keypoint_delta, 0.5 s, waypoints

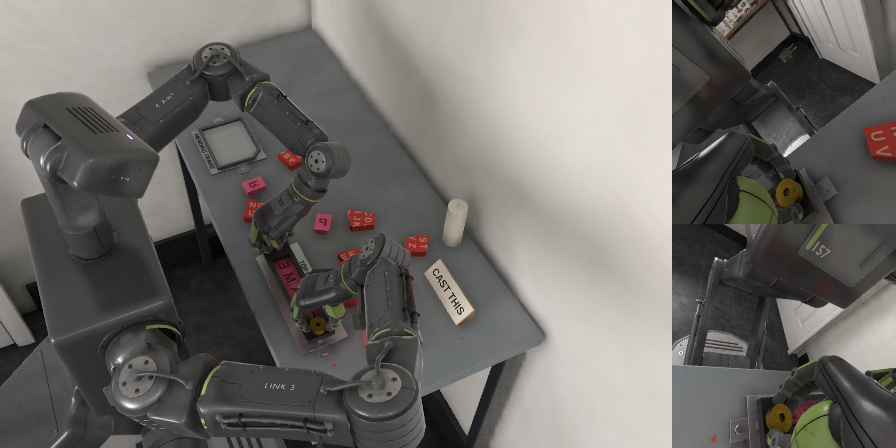R -30 1056 661, 0 100 0, -98 0 18, 23, tips 14 29 124, 24 67 125, 5 66 125, -10 43 56, -22 41 51. L -116 1057 852, 0 100 0, 93 0 37, 23, tips 16 -29 124, 24 -67 125, 6 -66 125, -10 -42 56, -22 -42 51. Base. Camera 1116, 0 76 65, 100 0 0

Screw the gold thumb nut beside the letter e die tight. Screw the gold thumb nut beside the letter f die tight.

R499500499512500529490500472t501492501i500506500m501507500r500498506l501497505 L499500499494500533505500469t499509500i499494500m501494500r500502506l501502505 B500500500
